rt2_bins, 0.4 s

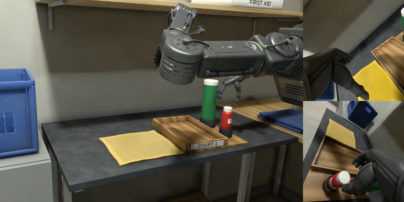R 394 59 176, -3 3 -100, 50 86 1, 56, tips 12 5 105, 18 74 106, 3 74 105, -11 74 103, -23 74 92. L 400 358 322, 0 0 -100, -100 0 0, 81, tips 13 10 103, 18 -89 104, 3 -90 105, -11 -90 102, -24 -88 86. Base. Camera -520 908 468, 86 -45 -25, -46 -89 4

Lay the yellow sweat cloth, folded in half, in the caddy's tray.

0 128 125 128 129 128 128 77 128 128 128 128 128 128 128 128 128 128 128 128 128 128 128 128 125 129 129 128 128 0 128 128 128 128 128 128 128 128 128 128 128 128 128 128 128 129 142 130
